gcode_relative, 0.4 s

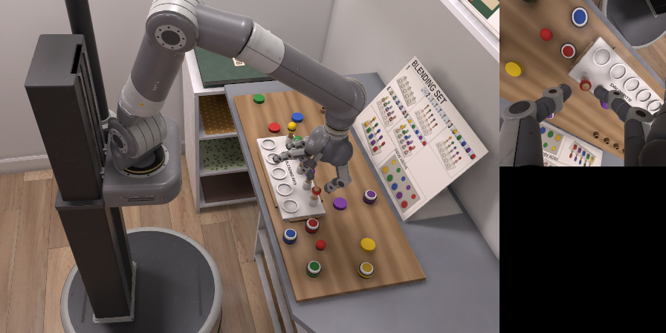R 523 -134 157, -2 3 -100, -69 73 4, 35, tips 0 -30 176, 30 121 160, 0 28 178, -30 124 158. Base. Camera 179 -943 1098, 13 67 -73, 99 -12 7

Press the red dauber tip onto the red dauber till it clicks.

G91 G1 X-0.1 Y-72.7 Z-26.1 A0.1 B0.3 C6.8 S35.5
M100 (index) 0.0 1.0 -0.3
